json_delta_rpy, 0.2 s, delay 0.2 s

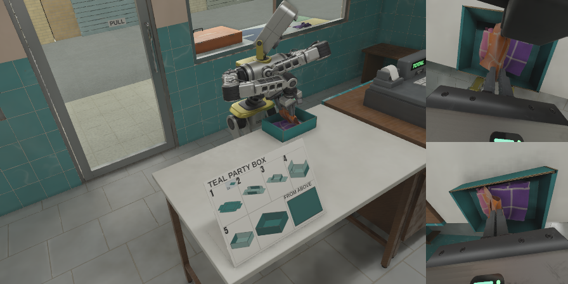R 346 -48 957, -13 23 -96, 1 -97 -24, 2. L 261 -46 959, 27 23 -93, 1 -97 -24, 9. Base. Camera 1422 -1055 1732, -76 37 -54, 50 86 -10

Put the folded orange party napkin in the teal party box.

{"right": {"position": {"x": 0.3, "y": -9.6, "z": -12.8}, "grip": 0.00}, "left": {"position": {"x": 0.5, "y": -9.2, "z": -12.4}, "rotation": {"roll": -0.6, "pitch": -0.1, "yaw": 0.0}, "grip": 0.05}}
